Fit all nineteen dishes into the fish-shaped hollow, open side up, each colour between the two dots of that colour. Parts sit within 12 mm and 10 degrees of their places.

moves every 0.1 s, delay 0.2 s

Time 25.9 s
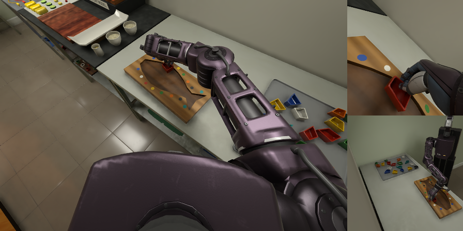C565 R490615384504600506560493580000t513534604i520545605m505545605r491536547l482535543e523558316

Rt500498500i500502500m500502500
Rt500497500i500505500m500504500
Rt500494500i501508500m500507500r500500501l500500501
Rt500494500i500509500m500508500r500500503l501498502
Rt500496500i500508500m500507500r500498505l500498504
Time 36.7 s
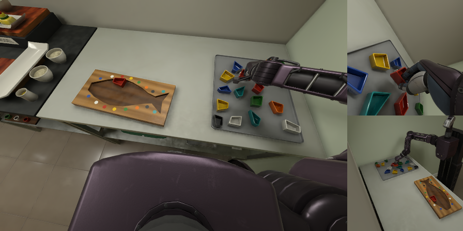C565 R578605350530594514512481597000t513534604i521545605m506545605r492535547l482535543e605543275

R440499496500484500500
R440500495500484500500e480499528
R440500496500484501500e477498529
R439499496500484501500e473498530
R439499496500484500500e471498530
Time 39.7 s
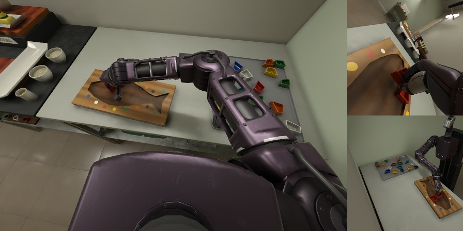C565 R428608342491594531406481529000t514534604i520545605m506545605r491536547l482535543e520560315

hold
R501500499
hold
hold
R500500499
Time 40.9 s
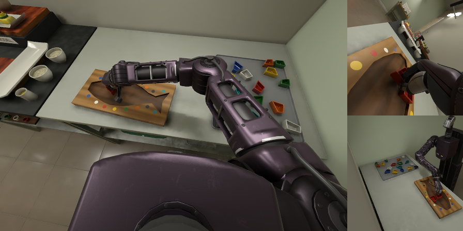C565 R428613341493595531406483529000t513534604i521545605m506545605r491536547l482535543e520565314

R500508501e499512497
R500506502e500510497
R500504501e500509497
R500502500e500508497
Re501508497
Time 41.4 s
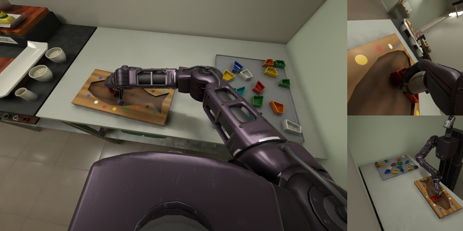C565 R428616342493595531406483529000t513534604i521545605m506545605r491536547l482535543e519571312

hold
hold
hold
Rt501508497i498496498m499496498
Rt500499500i500499500m500499500
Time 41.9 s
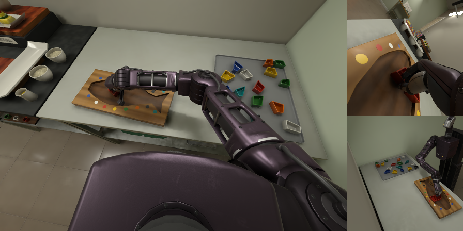C565 R428617342493595531406483529000t513534604i521545605m506545605r491536547l482535543e519573312

Rt500498500i500502500m500502500
Rt500496500i501504500m500504500
Rt500494500i501507500m500508500r500500501l500500501
Ri500506500r500498505l500499503
Ri499504500m500504500r500499504
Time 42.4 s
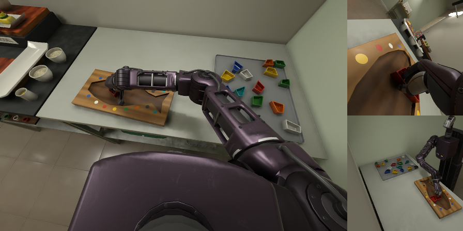C565 R428617342493595531406483529007t513529605i521549605m505549605r491536547l482535543e519573312

Rm500501500r501498503l501499504
R500496500i499500500r500500504l500500503
R500488500r500500504
R503482500500502500500t499500500
R508481502500505500500l501500501
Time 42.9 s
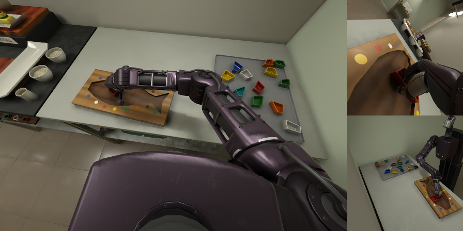C565 R428615342493595531406483529014t513526605i520553605m505553605r492534554l481534548e520572312

R517483505499509499500r500500501
R529485509499512499500
R540489512500515499500l500499501
R550493514500518499500
R554495514499519499500e537497503
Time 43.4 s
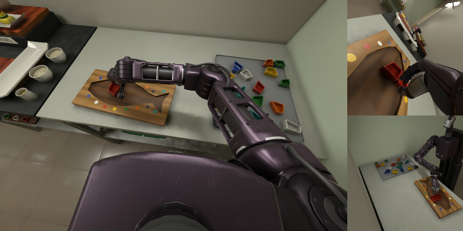C565 R440607346499595531412484545014t512526605i520552605m505553605r492534555l482534549e528570314

R557498513499519498500
R558499511499519498500
R558500510499519498500e539489499
R558500508499519499500e540474500
R558500507499518499500e539466499
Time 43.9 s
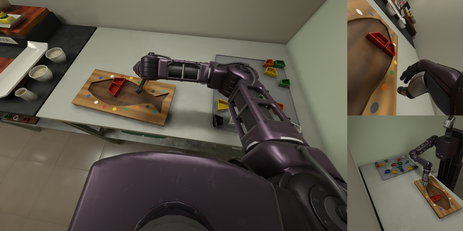C565 R468606352510595528431487571014t512526605i520552605m505553605r492534556l482533550e548568314

R558500505499517499500e538464496
R557500504499516498500e533465494
R558500502498517498500e532468491
R559499501498516499500e533475487
R558499499499515499500
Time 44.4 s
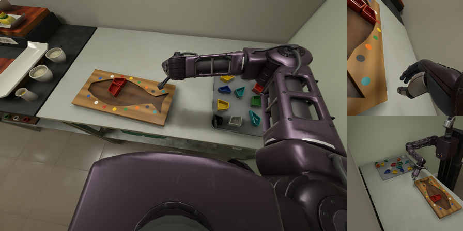C565 R499606355519596522455489589014t512526605i520552605m505553605r492534556l482533550e566552312

R558500497499515499500
R558499496499515499500
R558499495499515499500
R557499493499514499500
R558500492499514499500
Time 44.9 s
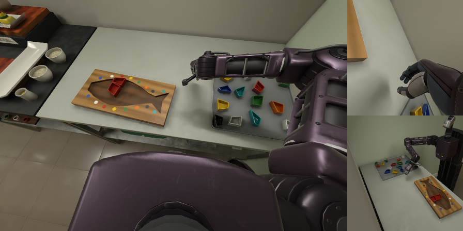C565 R529606354525596515480490597014t512526605i520552605m505553605r492534556l482533550e585549301

R558500490499513500500
R558500488499513500500
R556499487499512499500
R556499486499512499500
R555499485499511499500
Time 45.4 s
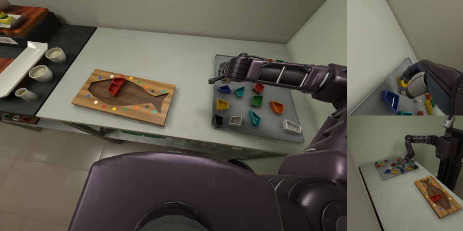C565 R559606348527596507503492600014t512526605i520552605m505553605r492534556l482533550e600549284

R556500483499511500500
R555500481499510500500
R555499480499510500500
R554499479499510499500
R554500477499510499500
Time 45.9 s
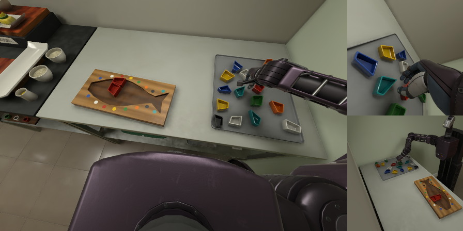C565 R587606340528596500521494598014t512526605i520552605m505553605r492534556l482533550e610549263

R551502476500508500500
R548504477500508500500
R541507479499507500500
R533510483499505499500e502498482
R523512487500504499500e501499487
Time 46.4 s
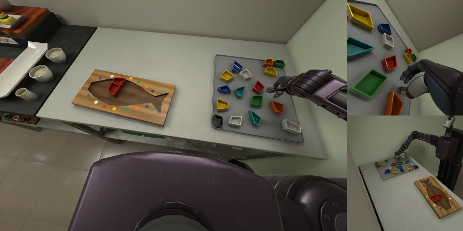C565 R612607328527596495535495593014t512526605i520552605m505553605r492534556l482533550e613549246

R513512493500503500500e500500494
R506510496e500502498
R501505499e500500500
Re500500500
hold
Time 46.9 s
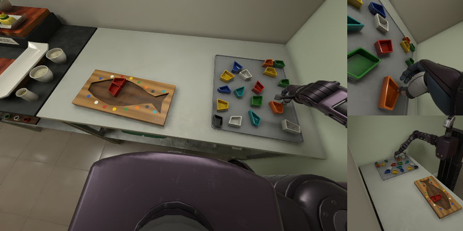C565 R620613324527596493539495592014t512526605i520552605m505553605r492534556l482533550e613550243

hold
hold
hold
R498499501
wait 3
R499506500
R499512500
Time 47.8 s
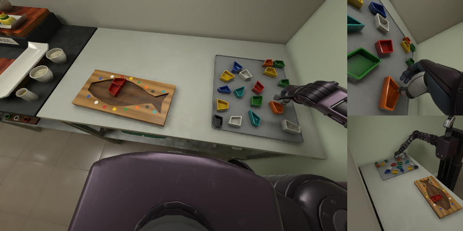C565 R619613325527596493539495592014t512526605i520552605m505553605r492534556l482533550e613550243

R499515500
R499513500t500506500i500496500m500495500
R498509500
R499505500t500506500i500495500m500494500
Rt500505500i500495500m500494500
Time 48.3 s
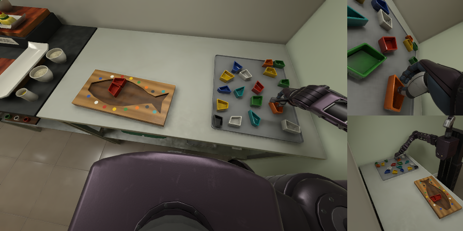C565 R619619324527596493539495592009t512528605i520551605m505551606r492534556l482533550e613551245

Rt500505500i500495500m500494500
Rt500502500i500495500m500499500
R499499500t501506498i499499499m500497498
R499495500t501512496i498497498m499495497r500500498l501500499
R499489500t502517493i498495497m499492496l501500498
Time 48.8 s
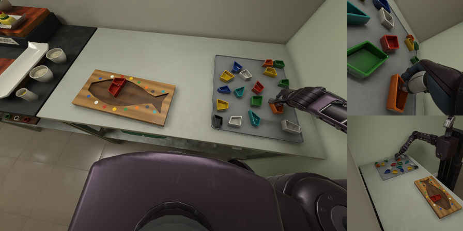C565 R619620325527596493539495592000t512532605i521545606m506545606r492534556l482533550e613551245

R499481500i499493497r500500497
R499476500i499492497m499491496l501500498
R498478499r500500498l500500498
R499482500r500500498l500500498
R499490500
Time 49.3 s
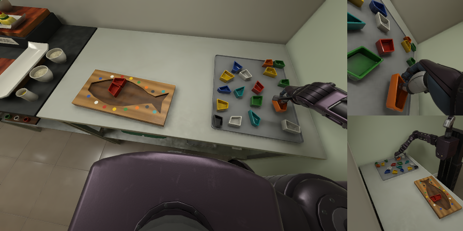C565 R619613325527596493539495592000t513534604i520546605m505545606r492534553l483533548e613550243

Rm500492496r500500498l500500498
hold
R499500500r500500498l500501498
hold
R494499500499499500500
R485496501498497500500t501516494r500501499l500501499
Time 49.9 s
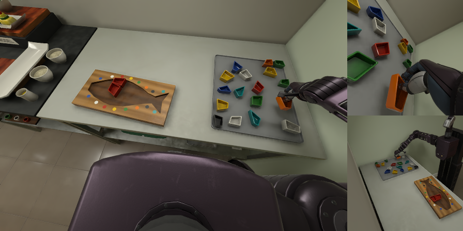C565 R619609325527596493539495592000t513534605i520545605m505544606r492534549l482534544e613549242

R474494502497493501500
R463495502496491501500
R453496502495489501500
R445498502494487501500r500501499
R439499502494485501500
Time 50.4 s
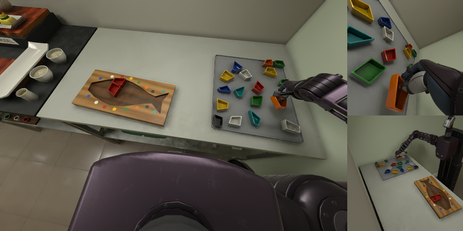C565 R608607325527596492530500595000t512534605i520545605m505544606r492534548l482535543e613549246

R438500502494484501500e496499531
R437500502494484501500e494497535
R438499503495484500500
R438500502496484500500
R438500502496484500500e484494546
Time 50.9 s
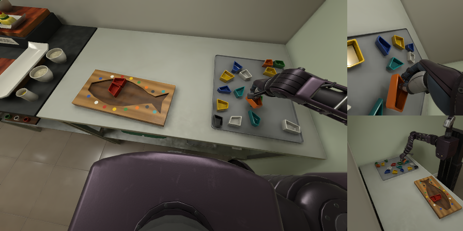C565 R578607326528595489504510599000t512534605i520545605m505544606r492535547l482535543e610549262

R437500502497484500500
R438499502498484499500
R438500501498484499500
R439500501499483500500
R439499501500483500500
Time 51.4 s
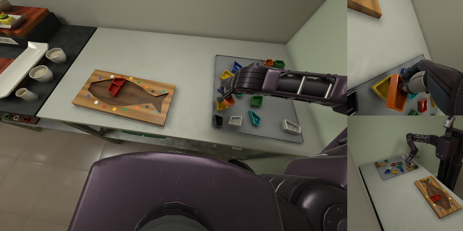C565 R547607327533594493476515596000t512534605i520545605m505544606r492535547l482535543e599548286

R439499501500483500500
R438500500500483500500
R438500501501483501500
R439499501502482501500
R439499500502482502500
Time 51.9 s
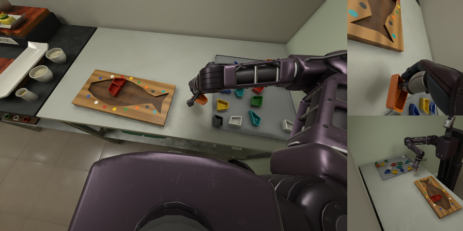C565 R516607328534594502449516584000t512534605i520545605m505544606r492535547l482535543e578550306

R440500500502482502500
R439500500503482503500
R438500501503481504500
R440500501503481504500
R442500501503482504500
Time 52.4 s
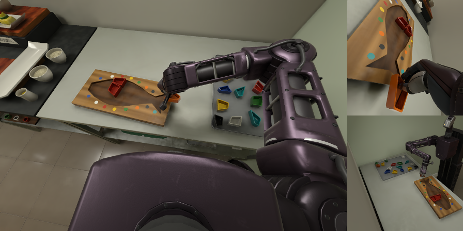C565 R485607329528595516425512565000t512534605i520545605m505544606r492535547l482535543e556553316

R445501500503483505500e457475507
R452503500503485505500
R461505501503487504500
R471507501502490504500e485519499
R481508501501493503500e494520499
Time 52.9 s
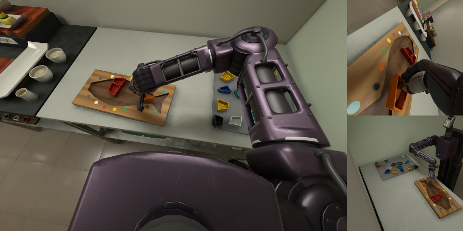C565 R458608330515595527409504540000t512534605i520545605m505544606r492535547l482535543e537549318

R490507500501496502500e497515499
R496504499500498501500e501507500
R499499500500499501500e503502500
R500499500
hold
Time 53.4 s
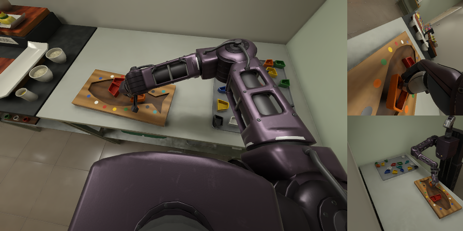C565 R451610330509595529405500531000t512534605i520545605m505544606r492535547l482535543e535554318

hold
hold
R500500499
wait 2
R500503499
R500507499499499501500
R500510499
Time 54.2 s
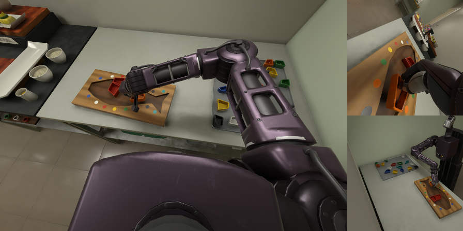C565 R451611330509595529405499531000t512534605i520545605m505544606r492535547l482535543e535555318

R500511499
R499510498
R499508498e500512498
R499506497e502515497
R500504498e502514497
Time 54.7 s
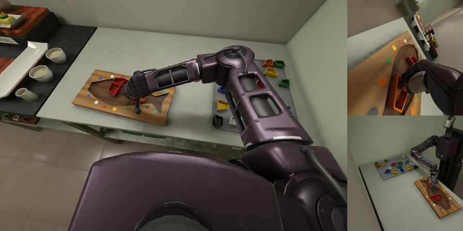C565 R451616330508596528405499530000t512534605i520545605m505544606r492535547l482535543e535560317

hold
R500501499
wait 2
Rt500508497i499497499m500496498
Rt501500500i500499500m500499500
Rt500498500i500502500m500502500
Rt500496500i500504500m500504500
Rt500493499i501508499m500509499r500500501l500500501
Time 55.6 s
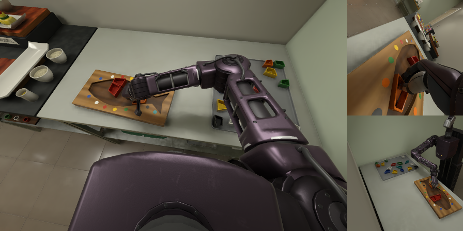C565 R451617330508596528405499530000t512533605i521546605m506545606r492535547l482535543e536564316

Ri500508500l501498502
Rt500496500i499503500m500504500r500499505l500498504
Rr500499504l500499503
R499495499
R499487499r500500502l500500501
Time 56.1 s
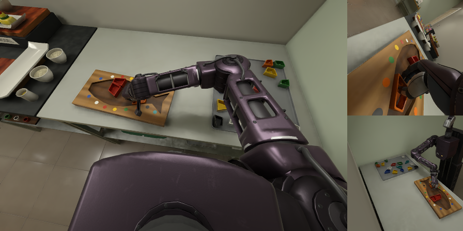C565 R451618330508596528405499530015t512526604i520554605m506554605r492534551l482533546e536564316

R503482499500501500500l500500501
R508481500500503500500r500500502l500500501
R518483501499506501500r500500503l501500503
R530485501498509501500
R542489501498511501500
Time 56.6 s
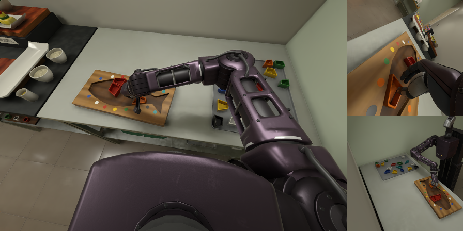C565 R453611330508596528406499533015t512525605i520553605m506553606r492534554l482533548e539560317

R551492501497513501500e546494494
R556495502497514502500e550494490
R557498502497514502500
R558500502497514501500
R558500502497514501500
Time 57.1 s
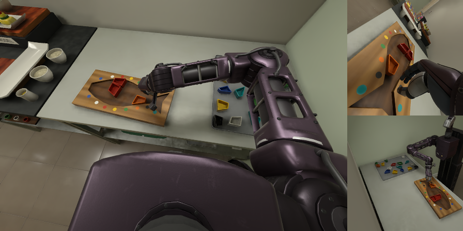C565 R476606331510597522415497552015t512525605i520553605m506553606r492534556l482533550e562557313

R557500501498514502500
R556500501498514502500
R557500502498514502500e546494465
R557500502498514502500
R556500502498514502500
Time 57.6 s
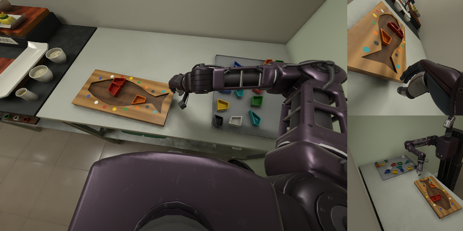C565 R503606331511598516428497570015t512525605i520553605m506553606r492534556l482533550e582558302

R557500502498514502500
R557499502499514503500
R557499502499514503500
R557500502499514502500
R557500502499514502500
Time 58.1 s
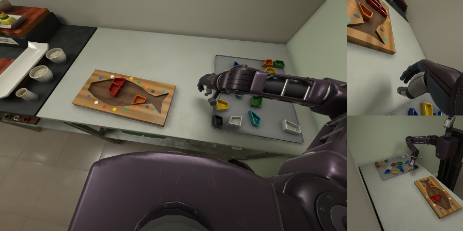C565 R532606332509599510448496585015t512525605i520553605m506553606r492534556l482533550e602555281

R557500502499514503500
R558499502499515503500
R557500502499514503500
R556500502500514503500
R555502502500514502500
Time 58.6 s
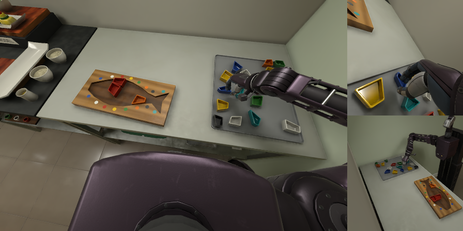C565 R565606334505600506473496596015t512525605i520553605m506553606r492534556l482533550e612552256

R551505501500513502500
R545508501500511502500
R536511501500509502500
R525512501500508501500
R515512501500506501500
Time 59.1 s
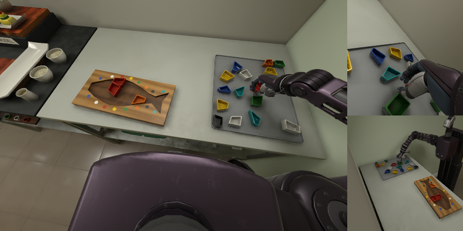C565 R591609334501600505495495600015t512525605i520553605m506553606r492534556l482533550e613551247

R506509500
R501505500
hold
hold
hold
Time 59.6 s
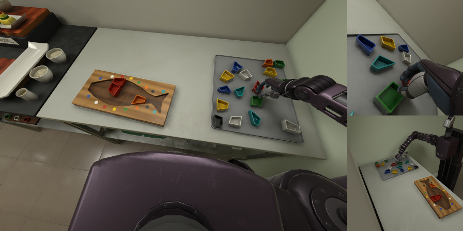C565 R597613335500600505501495600015t512525605i520553605m506553606r492534556l482533550e613552247

hold
R499499500
R498499500
R498499501
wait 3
R499506499500501500500
R499512499
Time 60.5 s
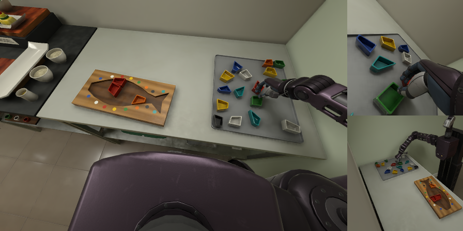C565 R596613335500600505501495600015t512525605i520553605m506553606r492534556l482533550e613552247

R499515499
R499513500t500506500i500496501m500494500
R499509500
R499505500t500506500i500495500m500494500
Rt500505500i500493500m500494500
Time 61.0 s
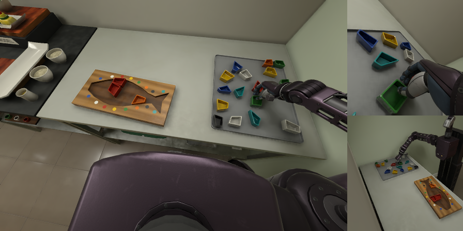C565 R596619335500600505502495600010t512528605i520551606m506550606r492534556l482533550e613553249

Rt500505500i500493500m500494500
Rt500503499i500497499m499498499
R499499500t501508497i499497498m499497497r500500499l500500499
R499495500t502514494i499496497m499495496r500500497l500500498
R499489500t502516493i498494497m499493496
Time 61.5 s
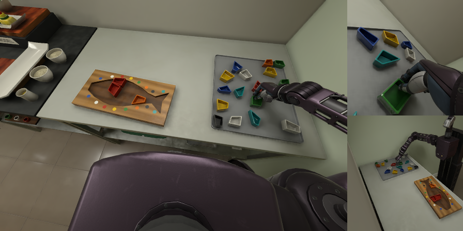C565 R596620335500600505502495600000t512532605i520545606m505545606r492534556l482533550e613553249

R499482500t502514494i498493497l501500498
R498477499i498492497m500492496r500500498l501500498
R498478499r500500498
R499482500r500500498l500500498
R499490500
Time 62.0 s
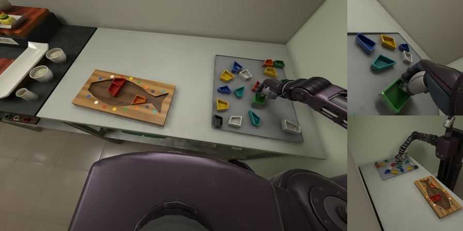C565 R596612335500600505502495600000t512534604i519545605m505545605r492534552l483533547e613551247

Rr499500498l500500498
hold
Ri499493498m498493497r500500498l500501498
hold
R495497500500499500500
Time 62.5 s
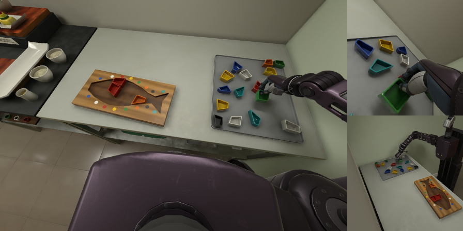C565 R596609335500600505502495600000t513534604i520545605m506544605r492534550l482533544e613551246

R488491501500496500500t501514494i498493497r500501499l500501499
R477488502501493500500
R466489503500491500500
R454492503500488500500
R445494504500486500500r499501499
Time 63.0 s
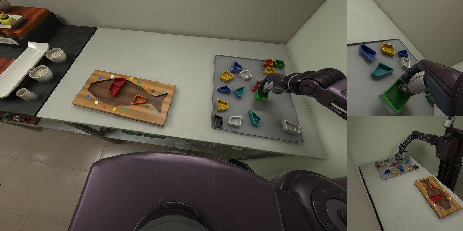C565 R590606335500600506496494600000t512534604i520545605m505544605r492535548l482535543e613551248

R440497504500484500500
R440499504500484500500
R439500505500484501500
R439500505500484501500e488505538
R438500504500484501500
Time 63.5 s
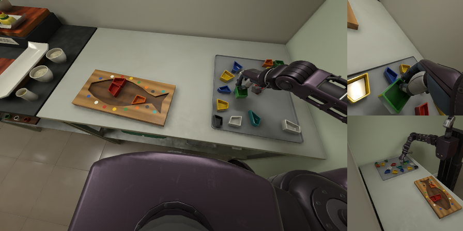C565 R563604337499600505471495595000t512534604i520545605m505544605r491536547l482535543e610554261

R439499504501484500500
R439499504500484500500
R439499504500484500500
R440499504500485501500
R440500504500485501500e469504539
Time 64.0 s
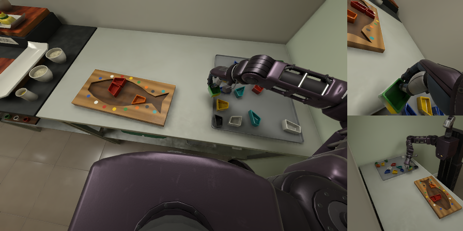C565 R532604340497600504445495583000t512534604i520545605m505544605r491536547l482535543e600557283

R439500504500484501500e465501539
R439499504501484500500
R439499504501484500500
R439499504500484501500
R440499504500484501500
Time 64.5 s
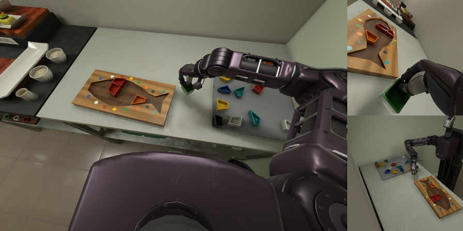C565 R502604342495600504425494565000t512534604i520545605m505544605r491536547l482535543e582559302

R440499504501484501500
R439500504501484500500e448498522
R439500504500485500500e444498519
R442500504500485501500e445500514
R445502503500486501500t500514494m500493496
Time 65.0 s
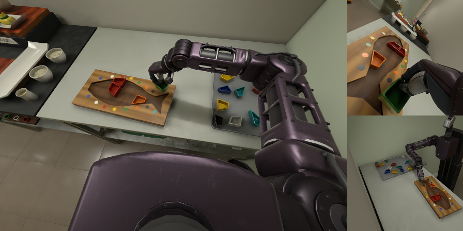C565 R471604344494600502409494541000t512534604i520545605m505544605r491536547l482535543e556559315

R451503503501488501500
R459505502501490500500
R471506502501492500500
R481508500500494501500
R489507500500496501500
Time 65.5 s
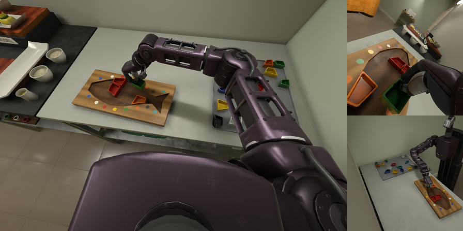C565 R447606346493600500402494521000t512533604i520544605m505544605r491536547l482535543e533562317

hold
hold
hold
hold
hold
